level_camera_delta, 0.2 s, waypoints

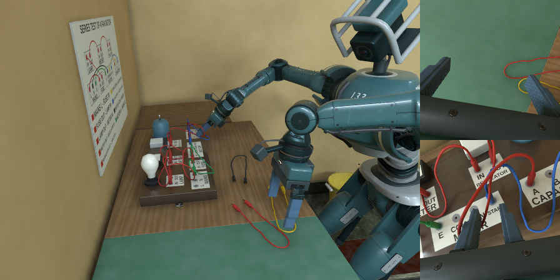R -67 504 1308, -73 69 5, 12 5 99, 28. L 136 421 615, -18 98 -1, -10 0 100, 110. Base. Camera 595, -2 38 92, 100 5 0

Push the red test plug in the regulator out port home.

R520477497483506495500 L499501501499500499500 B500500500
